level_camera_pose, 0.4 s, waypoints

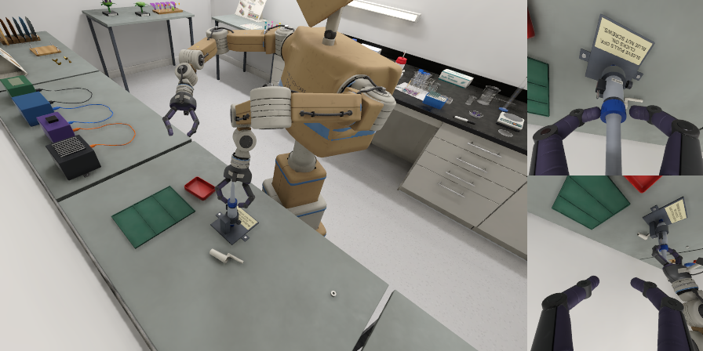R -241 529 759, 4 50 -87, 100 0 5, 46, tips 0 -32 146, 0 31 146. L -42 680 570, -11 93 -36, 95 0 -30, 36, tips 0 27 130, 0 -26 131. Base. Camera 808, 6 68 73, 100 -9 0
R440632440504550413600500505046t500500500i500500500 L489670393489593464595500470036t500500500i500500500 B500500500

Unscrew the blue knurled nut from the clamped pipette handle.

Rt500500499i500499500 L489670393466593484543500410040t500502500i500498499
